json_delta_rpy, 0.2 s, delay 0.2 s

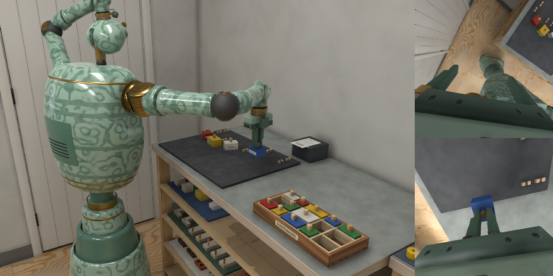R 412 -502 141, 0 -1 -100, 95 -32 0, 14. L 287 239 485, 10 0 -100, 0 -100 0, 110. Base. Camera -803 -1235 680, 73 59 -34, 63 -78 -1

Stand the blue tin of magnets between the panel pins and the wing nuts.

{"right": {"position": {"x": -31.8, "y": -43.7, "z": 0.1}, "rotation": {"roll": 0.0, "pitch": 0.4, "yaw": -0.3}, "grip": 0.00}}
